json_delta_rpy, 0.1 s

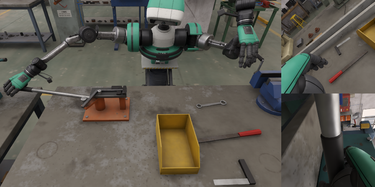R 463 -887 55, 3 -73 -68, 97 -13 18, 21, tips 17 29 124, 21 64 125, 4 65 125, -12 65 122, -27 67 109. L 566 267 327, 1 0 -100, -100 0 -1, 96, tips 15 12 123, 21 -106 124, 4 -106 125, -13 -107 122, -28 -104 102. Camera 1270 -167 707, -77 1 -64, 1 100 0

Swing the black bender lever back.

{"right": {"grip": 0.07}}
